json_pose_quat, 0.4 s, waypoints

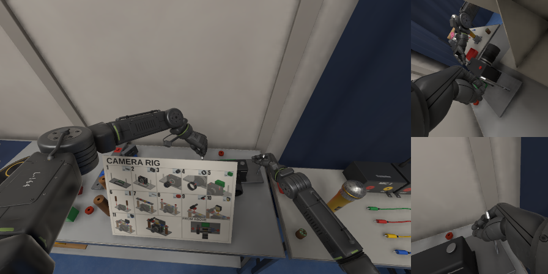R 595 -154 903, 38 74 -55, 90 -43 4, 0, tips 13 35 105, 21 44 106, 5 41 105, -9 35 50, -18 34 46. L 582 80 930, 14 -2 -99, 14 99 0, 0, tips 14 -45 101, 18 -50 106, 4 -35 103, -11 -40 102, -23 -41 92. Base. Camera 137 3 1466, 71 8 -70, 11 -99 0
{"right": {"position": [0.595, -0.154, 0.903], "rotation": [0.239, -0.740, -0.476, -0.410], "gripper": 0.000, "thumb": [0.013, 0.035, 0.105], "index": [0.021, 0.044, 0.106], "middle": [0.005, 0.041, 0.105], "ring": [-0.009, 0.035, 0.050], "little": [-0.018, 0.034, 0.046]}, "left": {"position": [0.582, 0.080, 0.930], "rotation": [0.069, 0.070, 0.995, -0.005], "gripper": 0.000, "thumb": [0.014, -0.045, 0.101], "index": [0.018, -0.050, 0.106], "middle": [0.004, -0.035, 0.103], "ring": [-0.011, -0.040, 0.102], "little": [-0.023, -0.041, 0.092]}, "base": [0.000, 0.000, 0.000]}

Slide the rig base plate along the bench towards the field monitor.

{"right": {"position": [0.591, -0.138, 0.903], "rotation": [0.242, -0.734, -0.483, -0.411], "thumb": [0.013, 0.038, 0.103], "index": [0.020, 0.039, 0.104], "middle": [0.005, 0.037, 0.104], "ring": [-0.009, 0.034, 0.051], "little": [-0.017, 0.034, 0.047]}, "left": {"position": [0.583, 0.088, 0.930], "rotation": [0.068, 0.065, 0.996, -0.004], "thumb": [0.016, -0.058, 0.094], "index": [0.017, -0.036, 0.101], "middle": [0.004, -0.035, 0.102], "ring": [-0.011, -0.042, 0.102], "little": [-0.023, -0.043, 0.092]}, "base": [0.000, 0.000, 0.001]}
